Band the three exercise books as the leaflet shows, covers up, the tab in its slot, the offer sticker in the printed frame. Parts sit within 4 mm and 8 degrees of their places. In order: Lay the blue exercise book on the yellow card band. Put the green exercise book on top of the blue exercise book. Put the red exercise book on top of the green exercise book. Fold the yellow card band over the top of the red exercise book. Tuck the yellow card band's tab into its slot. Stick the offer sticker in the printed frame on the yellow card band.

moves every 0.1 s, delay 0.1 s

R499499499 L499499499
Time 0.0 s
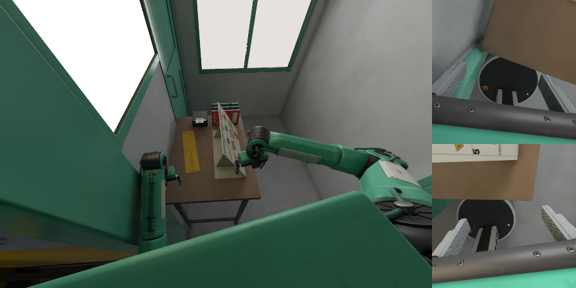C551 R538655338500600500597500526110e626602309 L441674326500600501597500526110e450654239 E485550

R499499499500506500500
R499499499500515500500
R500499498500527500500
R500499498500539499500
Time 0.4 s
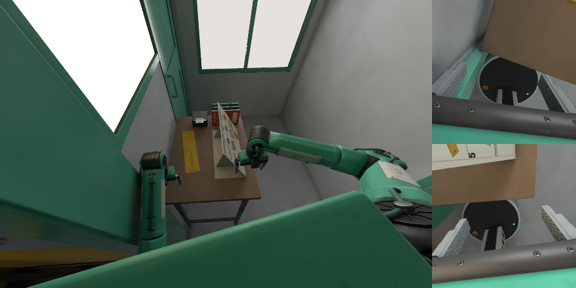C551 R538655338500600500599500511110e626603309 L440674326500600501597500526110e450654239 E485550

R499499498500546499500
R499499499500549500500
R499499499501548500500
R499499499501548500500e494515492
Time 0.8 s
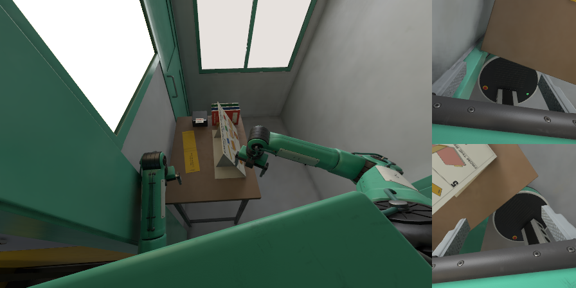C551 R538655338500600500585500448110e625607306 L441674326500600501597500526110e450654239 E485550

R499499498500542500500
R499499498500532500500
R500499499500519499500
R499499499500508499500
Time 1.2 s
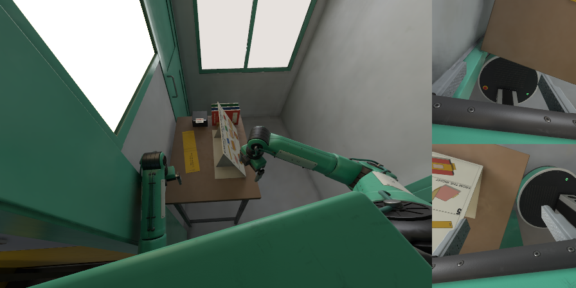C551 R538655338500600500545500411110e623612304 L441674326500600501597500526110e450654239 E485550

R499499499
hold
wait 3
R499498498
hold
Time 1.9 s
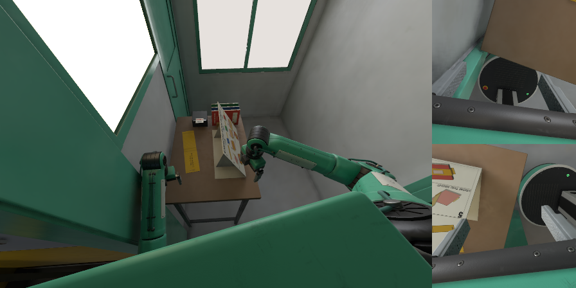C551 R538655338501600500542500409110e622613303 L441674326500600501597500526110e450654239 E485550

hold
R499499498
Le495501501
Le487501501
hold
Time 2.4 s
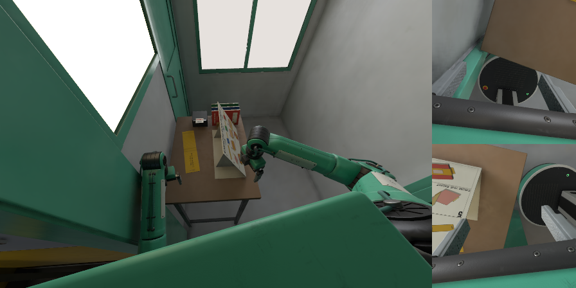C551 R538655337501600500542500409110e622613303 L441674326500600501596500526110e449654239 E485550

hold
hold
hold
B500499500
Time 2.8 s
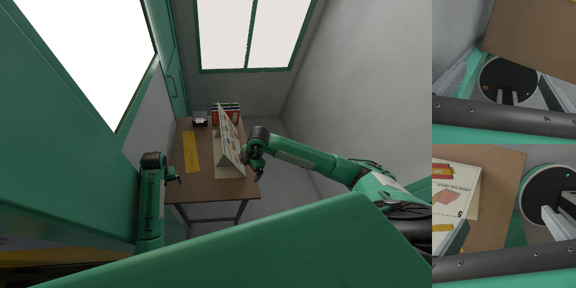C551 R538655337501600500542500409110e623613303 L441674326500600501596500526110e447654239 E485550

B498493502
B495485505
B492477508
B490469510
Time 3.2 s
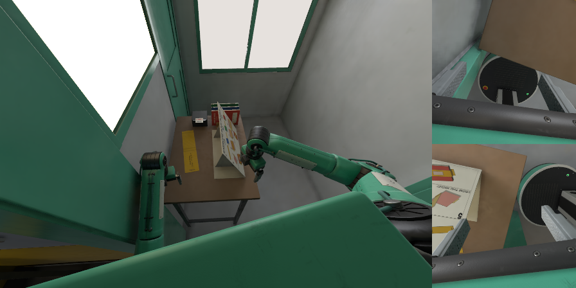C551 R538655337501600500542499409110e623612303 L441675326500600501597499526110e447654239 E486550

B487461511
B485455514
B483448516
B482443518
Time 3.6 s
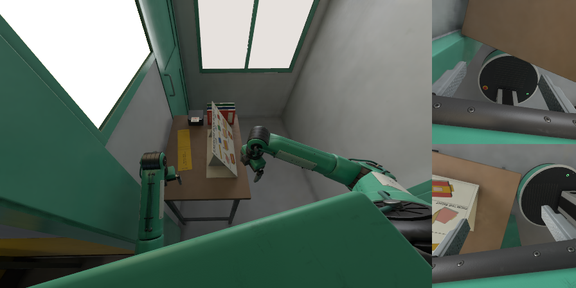C551 R538655337501600500542500409110e621612303 L441674326500600501597500526110e444654239 E485550

B480438519
B479435520
B479432521
B479431522
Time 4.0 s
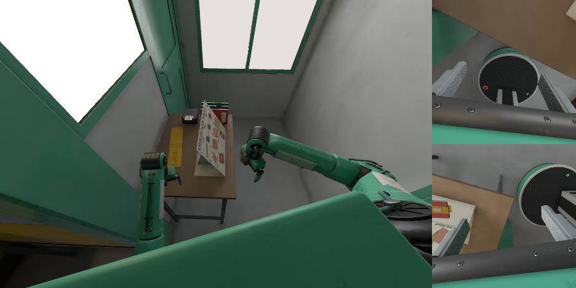C551 R538655337501600500542500409110e620612303 L441674326500600501597500526110e443654240 E485550

B478430522
B478431521
B478433520
B479436520
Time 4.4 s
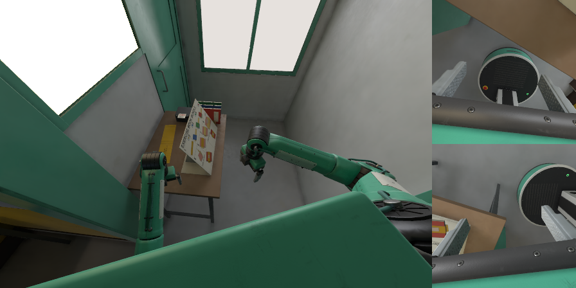C551 R537655337501600500542500409110e619613303 L440674326500600501596500526110e443654240 E485550

B480438519
B482444518
B484450516
L498500499 B486455514
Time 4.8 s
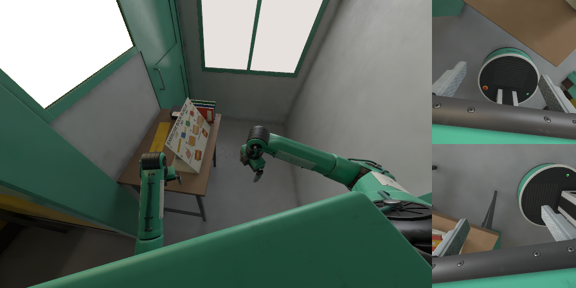C551 R537655337501600500542500409110e619613303 L440674326500600501596500526110e443654240 E485550

B488462511
B490470509
B493478507
B495487504
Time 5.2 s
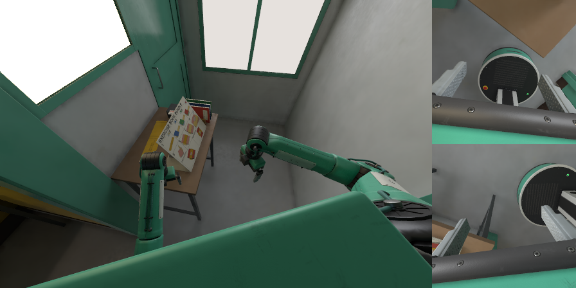C551 R537655337501600500542500409110e620613303 L440674326500600501596500526110e444654239 E485550

B498494502
B503494501
B509488502
B515479504
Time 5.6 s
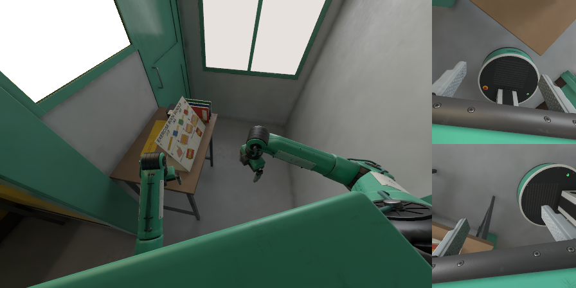C550 R537654338501600500542500409110e623613304 L441674327500600501596499526110e447654239 E485550

B521469506
R504501501500500501500 B525461507
B530455508
B533451509
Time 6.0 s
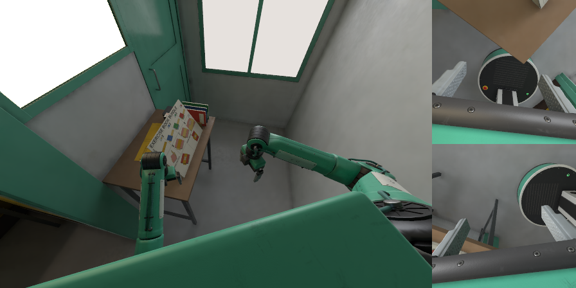C551 R538655338501600500542500409110e621613301 L441674326500600501597500526110e445654238 E485550

R499499499 B536447510
B538443511
B539441511
B540441511
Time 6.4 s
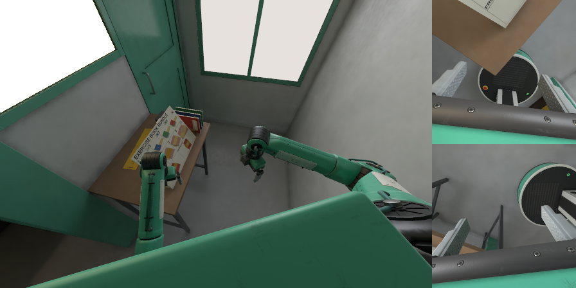C551 R538655338500600500542500409110e621613300 L441674326500600501596500526110e445654237 E485550

B538443510
B536446509
B533451509
B530456508
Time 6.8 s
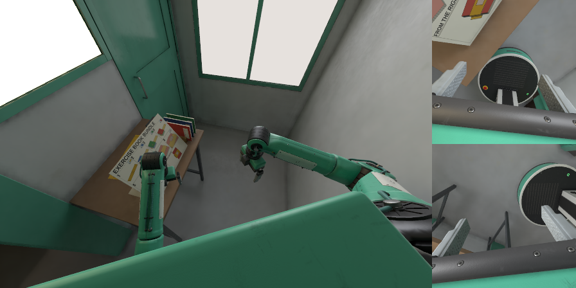C551 R537655337500600500542500409110e620612300 L440674326500600500597500526110e444654236 E485550

B525463507
B520470506
B514479504
B508487502
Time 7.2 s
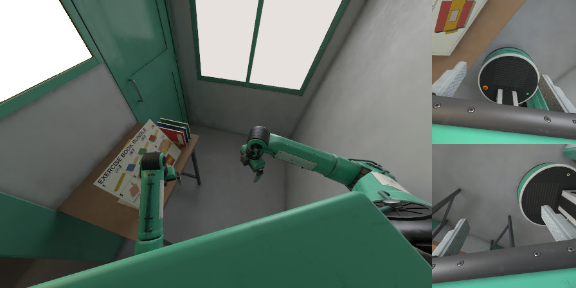C551 R537655337500600500542500409110e621613301 L440674325500600500596500526110e445654237 E485550

hold
hold
hold
hold
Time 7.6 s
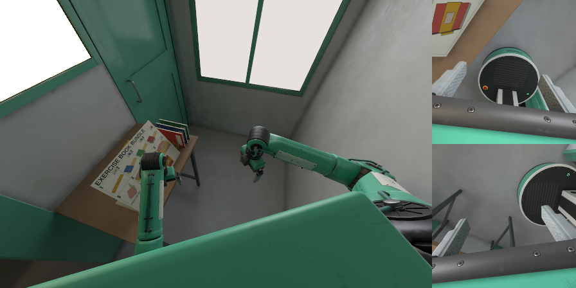C551 R537654337500600500542500409110e622613304 L440674326500600501596500526110e446654239 E485550

hold
hold
hold
hold
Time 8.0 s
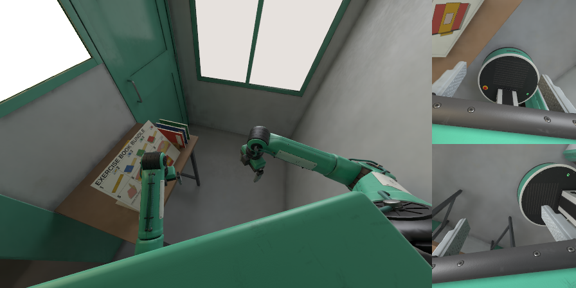C551 R537655337500600500542500409110e622612303 L441674326500600500596500526110e446654239 E485550

hold
L499498500
L500495505502500500500
L502489512505501500500e491499508
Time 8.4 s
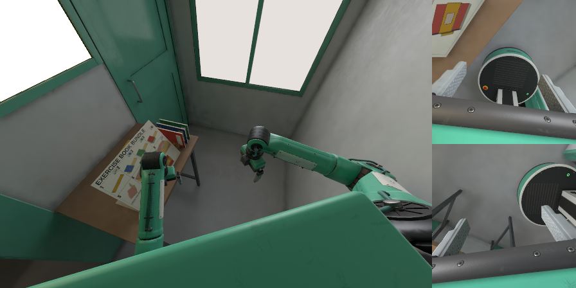C551 R537655337500600500542500409110e623613303 L441674326500600501596500526110e447654239 E485550

L503482518508502501500e484498512
L504475524510503501500e479497516
L506470528512503500500e476495520
L509464531514504500500e471493524
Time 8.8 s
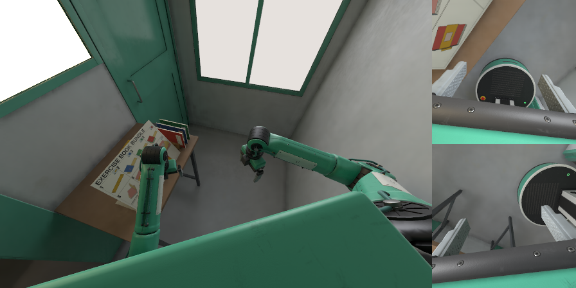C551 R537655337500600500542500409110e623612303 L442666335499599513597498523110e441653243 E485550

L512459532515505500500e467490527
L516454532516506499500e463486530
L519453528516507499500e459482531
L522453523515508498500e455477532
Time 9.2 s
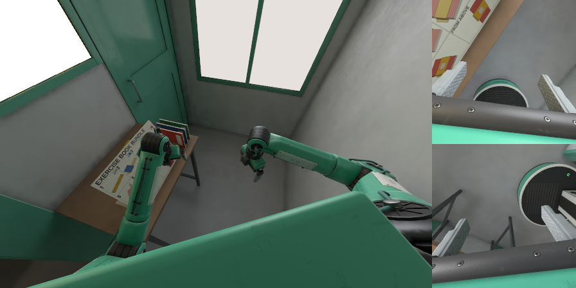C551 R537655337500600500542500409110e623612303 L448648349501594534599494515110e428649254 E485550

L525454516514509497500e453473532
L527457509512510497500e453468532
L527464501508509497500e454463531
L527471494505508496500e455458530
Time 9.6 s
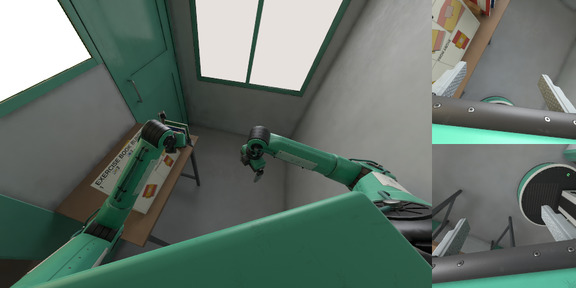C551 R538655337500600500542500409110e623612303 L459630355508586550600490501110e409638267 E485550

L525479487502507496500e457455527
L519487480499505497500e458451525
L511494475495503498500e461449520
L503501471492501499500e463448516
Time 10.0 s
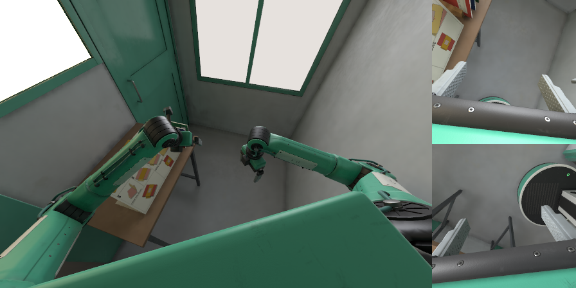C551 R538655337500600500542500409110e623612303 L469623349515585550599487493110e391620279 E485550

L494506469490498500500e464446511
L486509468489495500500e466446507
L479510467487492500500e468447502
L474511466486490501500e470449498
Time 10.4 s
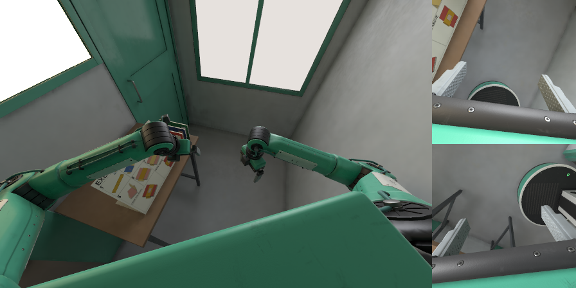C551 R538655337500600500542500409110e623612303 L466626337513591538599486500110e376598283 E485550

L470510466486487501500e473450494
L468509467486485501500e476454491
L467507468487485501500e480457489
L469505469488485502500e481462488
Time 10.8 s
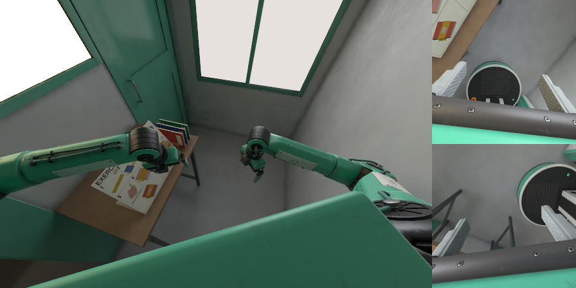C551 R538655337500600500542500409110e623612303 L454631324506597522597489522110e365578281 E485550

L472503471489484501500e484466487
L474502474490485501500e488473487
L478501477491486501500e489476488
L482501479493488501500e492480490
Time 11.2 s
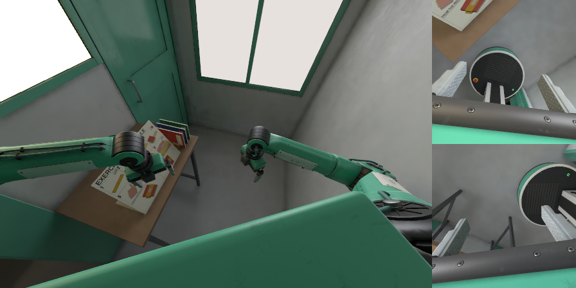C551 R538655337500600500542500409110e623612303 L442632313501600508590496544110e357563275 E485550

L486499484495490501500e494484492
L490499487496492500500e495490493
L493499491497495500500e497495494
L497499495498498500500e500497499
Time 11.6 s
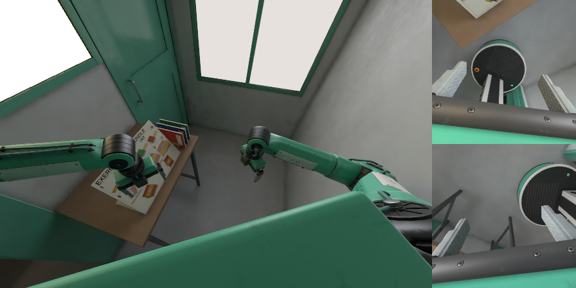C551 R538655337500600500542500409110e623613303 L437632306500600501583499556110e354557271 E485550

L499499498
hold
hold
hold
hold
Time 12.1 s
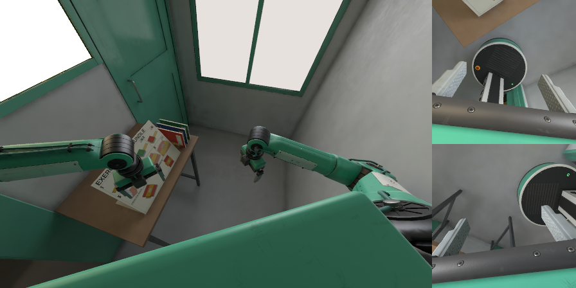C551 R538655337500600500542500409110e623612303 L437632306500600499582500557110e354556270 E485550

hold
L500499498
hold
L500499498
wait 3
B502498502
B507494506
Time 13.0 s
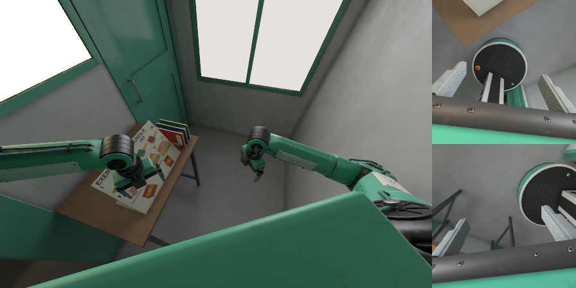C551 R538655337500600500542500409110e623612303 L437632306500600500582500557110e354556270 E485550

B513489511
B519485515
B525481519
B530477524
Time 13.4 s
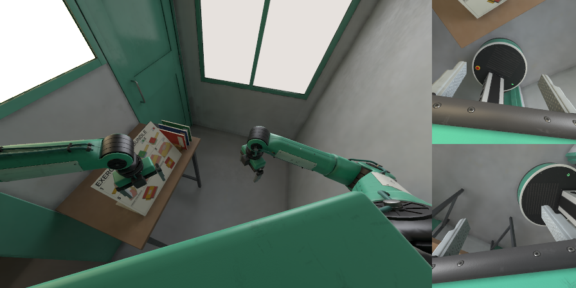C550 R538655338500600500542500409110e623613302 L436632306500600500582500557110e354556271 E485550

B535473528
B540469532
L501499499 B544466535
B548464538
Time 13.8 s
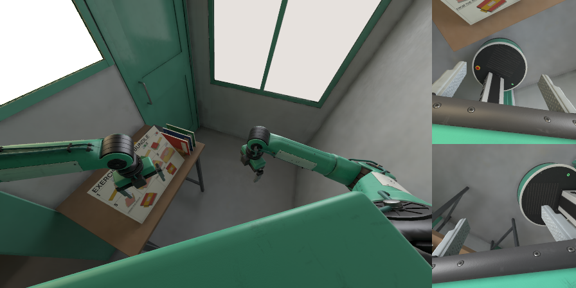C550 R538655338500600500542500409110e623613300 L437632306500600500582500557110e354556271 E485550

B551462541
B555459544
B557457546
B559456546
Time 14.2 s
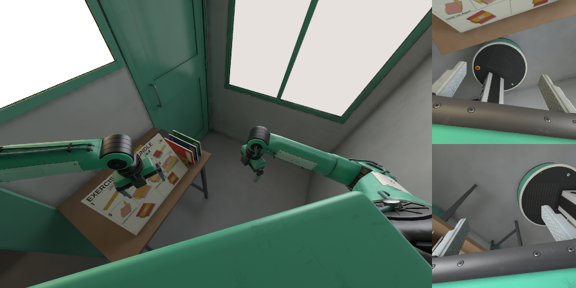C550 R538655338500600500542500409110e623613298 L437632306500600500582500557110e353556270 E485550

B559456547
B560455548
B560455548
B559456547
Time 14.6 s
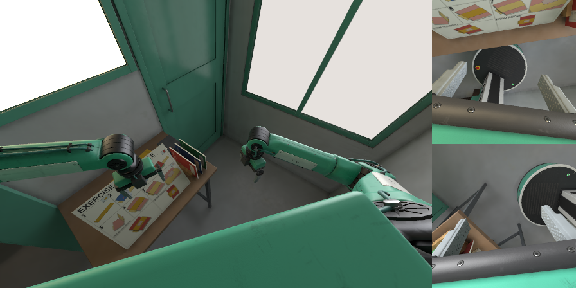C551 R538655337500600500542500409110e623613298 L436632306500600500582500557110e353556270 E485550

B558457546
B557457545
B554459543
B550462540
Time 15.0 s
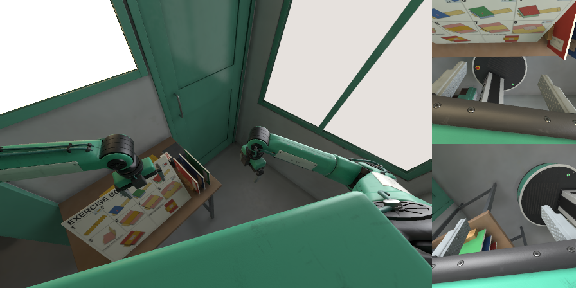C551 R538655337500600500542500409110e623612298 L437632306500600499582500557110e353556269 E485550

B547465537
B544467535
B538471531
B534474527
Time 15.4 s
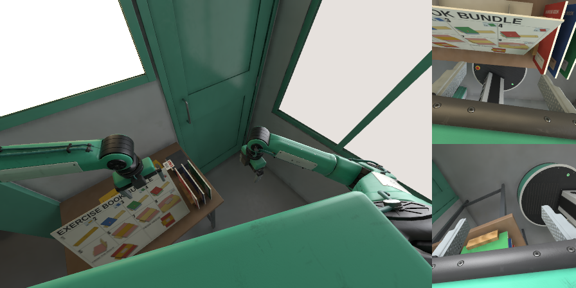C551 R538655337500600500542500409110e623612299 L436632305500600499582500557110e353556269 E485550

B528478523
B523481519
B517486514
B512491509
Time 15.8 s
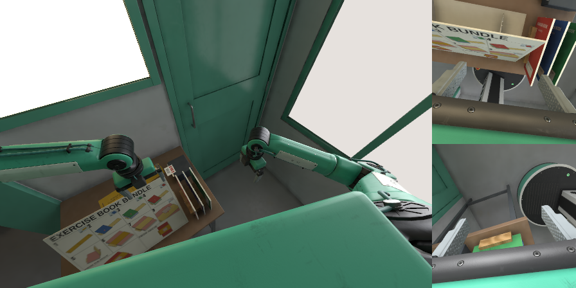C551 R538655337500600500542500409110e623612300 L437632305500600499582500557110e353556269 E485550

B505496505
hold
hold
hold
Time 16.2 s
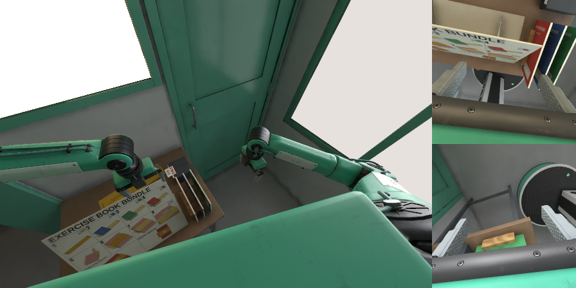C551 R538655337500600500542500409110e623612303 L437632305500600499582500557110e354556270 E485550

hold
hold
hold
hold
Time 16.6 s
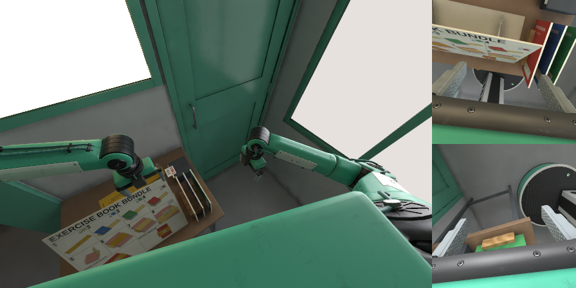C551 R538655337500600500542500409110e623612303 L437632306500600499582500557110e354556270 E485550

hold
hold
R500502499e499504501 L500499499e500501500
R500507499e499508501 Le500503500
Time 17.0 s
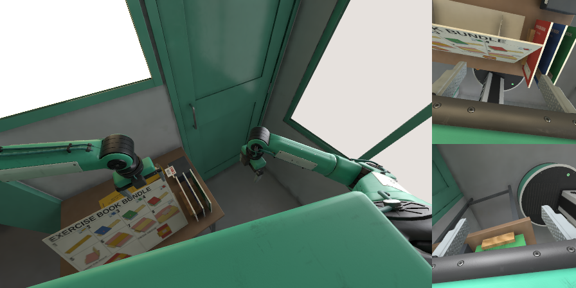C551 R538655337500600500542500409110e623612303 L437632306500600500582500557110e354556271 E485550

R500512499e499513501 Le499506499
R500514499e499516501 L500498499e499508498
R500516499e499519501 Le499509498
R500517499e499519501 Le499509498
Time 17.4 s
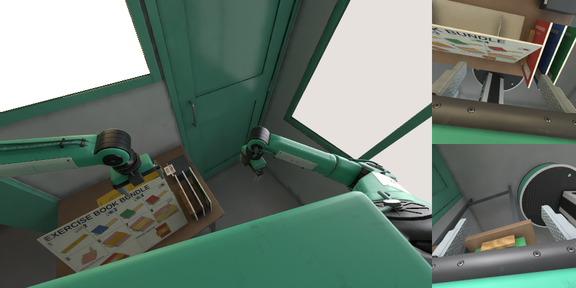C551 R538655337500600500542500409110e623612303 L437627306500600500582500557110e354552270 E485550

R500518499e499519501 Le500509499
R500516499e499517501 L500500499e500508499
R500513499e499515501 Le500508499
R500509499e499511501
